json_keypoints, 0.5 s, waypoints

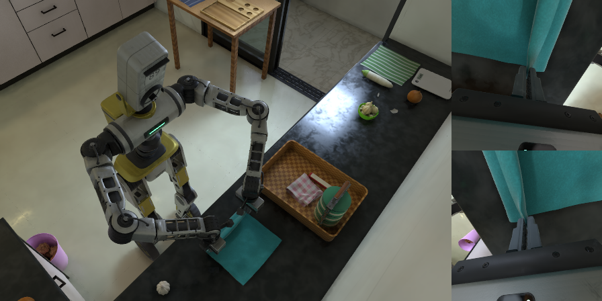R 493 -110 64, -1 0 -100, 100 1 -1, 5. L 491 114 64, 0 0 -100, -100 -1 0, 5. Base. Camera 841 -439 1386, -38 44 -81, 73 68 2
{"right": {"points": [494.1, -110.0, 184.1, 480.3, -110.6, 64.2, 505.1, -110.4, 63.9]}, "left": {"points": [491.5, 113.4, 183.8, 478.9, 113.5, 63.8, 503.6, 113.9, 63.7]}, "base": [0.0, 0.0, 0.000]}

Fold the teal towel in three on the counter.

{"right": {"points": [520.6, -109.7, 145.2, 507.1, -110.3, 25.3, 533.6, -110.1, 25.2]}, "left": {"points": [518.9, 114.0, 144.5, 506.3, 114.2, 24.4, 532.6, 114.6, 24.6]}, "base": [-0.1, 0.0, 0.000]}
